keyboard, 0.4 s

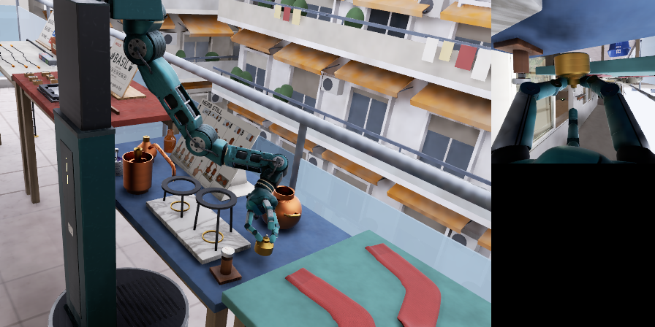R 141 729 1122, 15 47 -87, 89 -44 -9, 52, tips 0 -19 152, 18 10 156, -55 32 155. Base. Camera 822, 4 41 91, 99 -11 0

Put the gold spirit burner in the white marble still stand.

> d6 r33 w19 k1 q5 x15
